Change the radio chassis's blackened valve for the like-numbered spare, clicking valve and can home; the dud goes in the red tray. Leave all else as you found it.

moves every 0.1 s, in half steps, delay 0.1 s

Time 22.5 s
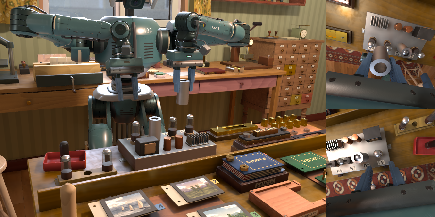C517 R473566490516594469411500455039e389510506 L518562500500600500410501455039e570516553

R459496493 L491572495
R481498495 L500582500
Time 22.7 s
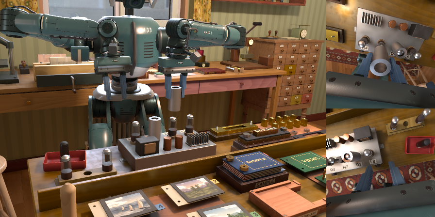C517 R466566489516594469411500455039e382511508 L513567498501600500410501455039e567519550

L502582501
L500570500
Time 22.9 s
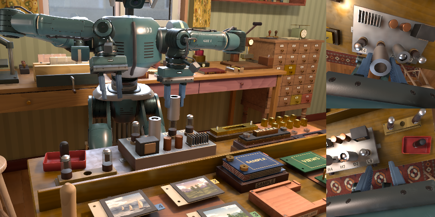C517 R463566488516594469411500455039e380511509 L513576498500600500411500455039e568523550

L500552500e503520500
L500538500e500512500
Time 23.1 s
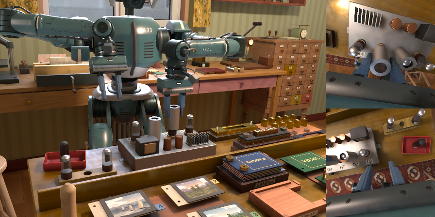C517 R463566488516594469411500455039e380511509 L513584498500600500410500455039e568527549

L500524500
hold
